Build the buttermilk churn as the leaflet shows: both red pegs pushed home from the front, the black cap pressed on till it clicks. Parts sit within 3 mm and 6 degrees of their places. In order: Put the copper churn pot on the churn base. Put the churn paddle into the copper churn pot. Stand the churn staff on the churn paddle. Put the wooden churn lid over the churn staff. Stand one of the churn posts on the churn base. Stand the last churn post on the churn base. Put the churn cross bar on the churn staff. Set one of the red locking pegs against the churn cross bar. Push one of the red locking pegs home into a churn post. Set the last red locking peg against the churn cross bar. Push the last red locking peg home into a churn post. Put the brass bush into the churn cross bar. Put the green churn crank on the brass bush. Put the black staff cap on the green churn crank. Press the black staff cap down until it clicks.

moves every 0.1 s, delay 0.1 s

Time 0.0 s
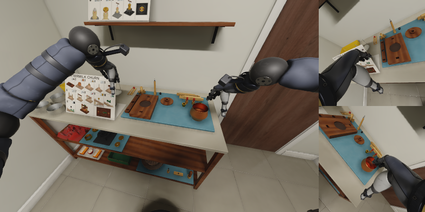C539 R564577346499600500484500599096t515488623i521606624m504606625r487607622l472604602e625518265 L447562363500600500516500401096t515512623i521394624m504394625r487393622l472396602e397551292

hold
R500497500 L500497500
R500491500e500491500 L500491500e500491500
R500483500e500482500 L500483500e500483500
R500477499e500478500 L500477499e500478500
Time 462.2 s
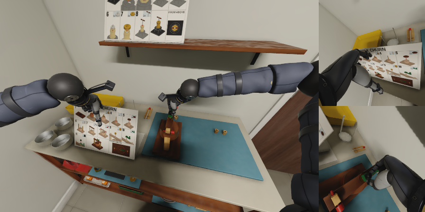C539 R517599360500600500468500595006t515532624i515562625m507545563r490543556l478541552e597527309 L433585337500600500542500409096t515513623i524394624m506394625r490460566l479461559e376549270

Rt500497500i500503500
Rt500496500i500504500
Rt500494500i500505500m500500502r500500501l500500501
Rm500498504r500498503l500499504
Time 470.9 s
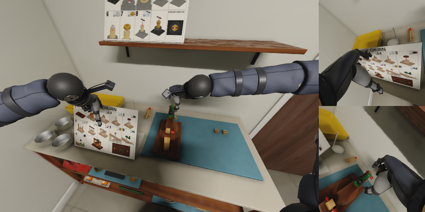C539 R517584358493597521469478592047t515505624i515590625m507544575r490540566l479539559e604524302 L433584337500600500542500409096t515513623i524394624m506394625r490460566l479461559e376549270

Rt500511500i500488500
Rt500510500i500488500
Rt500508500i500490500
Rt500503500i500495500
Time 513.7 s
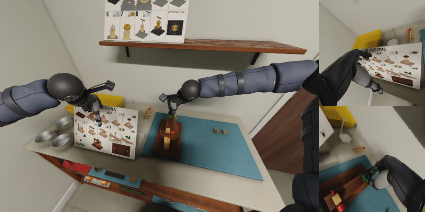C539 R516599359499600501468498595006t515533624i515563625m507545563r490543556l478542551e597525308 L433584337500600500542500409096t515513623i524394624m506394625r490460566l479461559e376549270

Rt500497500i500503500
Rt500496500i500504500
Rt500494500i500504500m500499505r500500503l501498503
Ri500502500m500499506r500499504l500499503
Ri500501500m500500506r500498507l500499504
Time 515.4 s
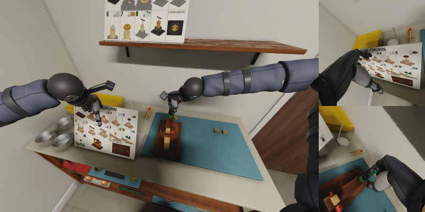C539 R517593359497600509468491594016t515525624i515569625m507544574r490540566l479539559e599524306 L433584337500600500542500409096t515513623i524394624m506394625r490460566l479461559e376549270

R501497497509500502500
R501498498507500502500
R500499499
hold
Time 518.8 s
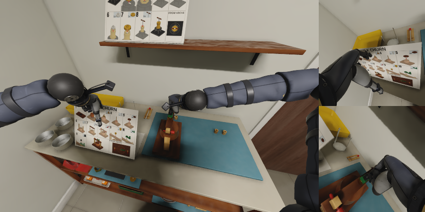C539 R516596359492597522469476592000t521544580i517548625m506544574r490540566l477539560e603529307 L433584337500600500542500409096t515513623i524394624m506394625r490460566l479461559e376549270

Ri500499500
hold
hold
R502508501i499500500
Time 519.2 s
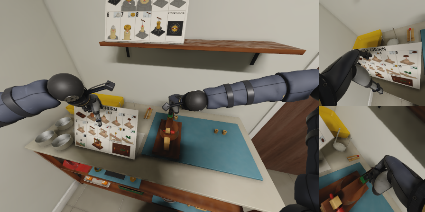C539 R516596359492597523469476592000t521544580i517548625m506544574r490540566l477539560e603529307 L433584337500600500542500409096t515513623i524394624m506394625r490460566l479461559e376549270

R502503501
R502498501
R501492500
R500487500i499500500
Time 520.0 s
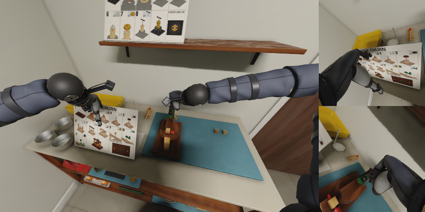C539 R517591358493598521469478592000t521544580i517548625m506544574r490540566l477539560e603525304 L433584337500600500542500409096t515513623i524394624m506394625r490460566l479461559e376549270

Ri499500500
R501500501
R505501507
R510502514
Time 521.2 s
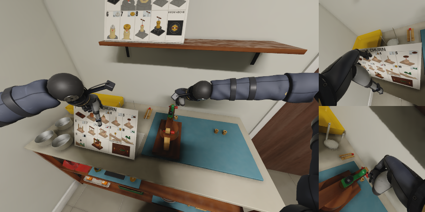C539 R526596371493598520469478593000t521544580i517548625m506544574r490540566l477539560e607533304 L433585337500600500542500409096t515513623i524394624m506394625r490460566l479461559e376549269

R497505500
R496502500
R496500501
R496499501
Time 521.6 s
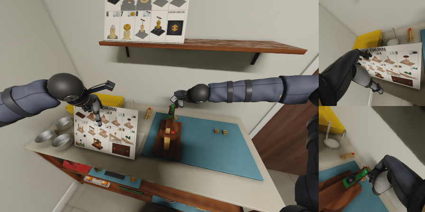C539 R525598371493598521469478593000t521544580i517548625m506544574r490540566l477539560e606534305 L433585337500600500542500409096t515513623i524394624m506394625r490460566l479461559e376549269

hold
hold
R503497499
R506493499
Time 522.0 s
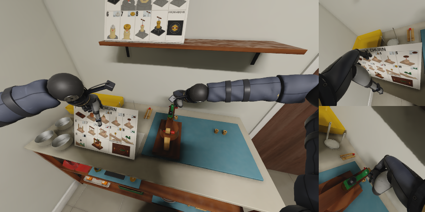C539 R524598372493598521469478593000t521544580i517548625m506544574r490540566l477539560e605534306 L433585337500600500542500409096t515513623i524394624m506394625r490460566l479461559e376549269

R506486499
R504480498
R503478499
R502481499e501489494
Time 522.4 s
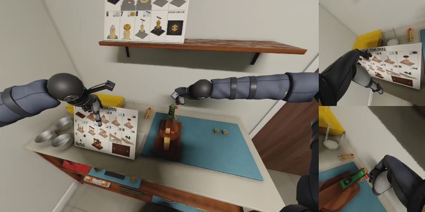C539 R525594371493598521469478592000t521544580i517548625m506544574r490540566l477539560e608532303 L433585337500600500542500409096t515513623i524394624m506394625r490460566l479461559e376549269

R501488500
hold
hold
hold
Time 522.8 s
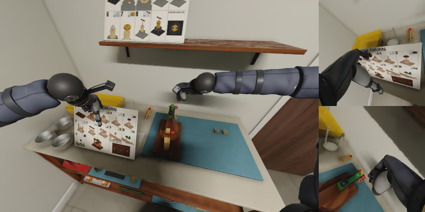C539 R526587371493598521469478592000t521544580i517548625m506544574r490540566l477539560e608529301 L433585337500600500542500409096t515513623i524394624m506394625r490460566l479461559e376549270

hold
R510497492
R520494484
R529491478
R534490475
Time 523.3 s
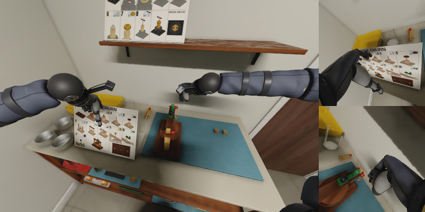C539 R531586368493598521469478592000t521544580i517548625m506544574r490540566l477539560e613530297 L433585337500600500542500409096t515513623i524394624m506394625r490460566l479461559e377549269

R535489473e533522465
R533490474
R527492480
R519494486
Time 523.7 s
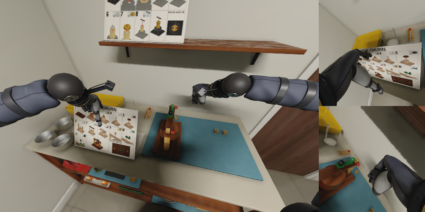C539 R545581357493597521469478592000t521544580i517548625m506544574r490540566l477539560e626538283 L433585337500600500542500409096t515513623i524394624m506394625r490460566l479461559e376549270

R509497493
R502499498
hold
hold
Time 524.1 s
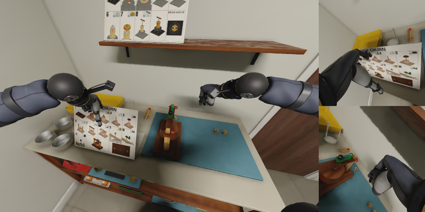C539 R551580353493598521469478592000t521544580i517548625m506544574r490540566l477539560e630542277 L433585337500600500542500409096t515513623i524394624m506394625r490460566l479461559e376549270

Ri500501500
Rt499501508i499509503m500500504r500500501
Rt498492529i499527505m499503521r499498513l501498505
Rt495468543i499545503m498525542r498512540l501500526
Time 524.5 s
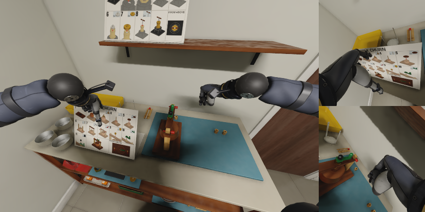C539 R551580353493598521469478592000t521544582i517548625m506543575r490540566l477539560e630542277 L433585337500600500542500409096t515513623i524394624m506394625r490460566l479461559e376549270

Rt495449533i503543499m498548543r497542553l497525546
Rt497455514i505533495m499557527r498567538l493561537
Rt499473499r499549515l493560516
Rt499489497m500519500r500524500l498536498
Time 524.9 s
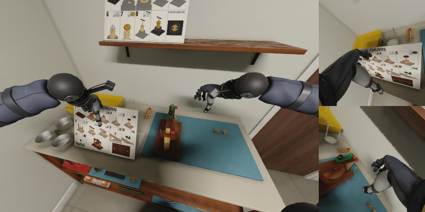C539 R551580353493598521469478592079t516499626i519598626m504588625r487578622l474563608e630542277 L433585337500600500542500409096t515513623i524394624m506394625r490460566l479461559e376549269

Rr500509498l501512495
Rl501507496
Rt500499500
hold
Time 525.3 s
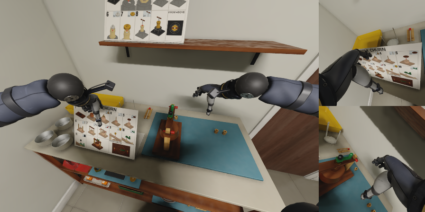C539 R551580353493598521469478592096t515488623i521606624m504606625r487604622l472600604e630542277 L433585337500600500542500409096t515513623i524394624m506394625r490460566l479461559e376549270

hold
hold
hold
hold
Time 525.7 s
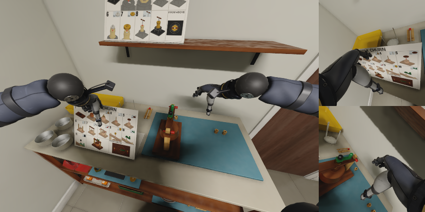C539 R551580353493598521469478592096t515487623i521606624m504606625r487606621l472604602e630542277 L433585337500600500542500409096t515513623i524394624m506394625r490460566l479461559e376549270

hold
hold
hold
hold
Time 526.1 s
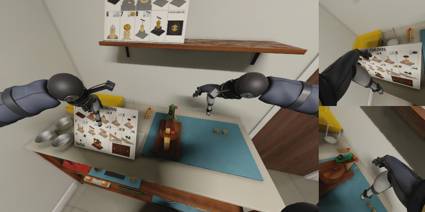C539 R551580353493598521469478592096t515487623i521606624m504606625r487606621l472604602e630542277 L433585337500600500542500409096t515513623i524394624m506394625r490460566l479461559e376549270

hold
hold
hold
hold
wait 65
done
